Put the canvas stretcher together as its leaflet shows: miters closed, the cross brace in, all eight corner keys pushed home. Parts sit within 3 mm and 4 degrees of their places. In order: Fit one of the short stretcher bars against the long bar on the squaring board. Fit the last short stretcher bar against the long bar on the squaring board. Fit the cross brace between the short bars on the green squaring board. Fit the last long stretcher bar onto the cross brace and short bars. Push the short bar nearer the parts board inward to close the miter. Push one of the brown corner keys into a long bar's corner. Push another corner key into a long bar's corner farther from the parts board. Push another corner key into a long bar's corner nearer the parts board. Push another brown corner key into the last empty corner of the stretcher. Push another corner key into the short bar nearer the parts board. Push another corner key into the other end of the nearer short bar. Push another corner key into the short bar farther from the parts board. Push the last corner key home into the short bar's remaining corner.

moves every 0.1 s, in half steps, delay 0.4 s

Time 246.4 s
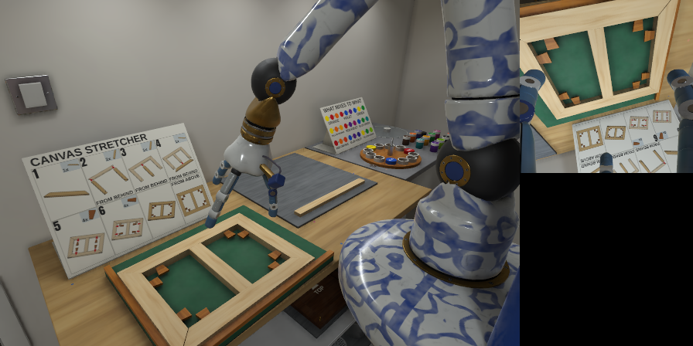C524 R487575390470595509405471494142t500418647i571541647m429541647e567462376

done
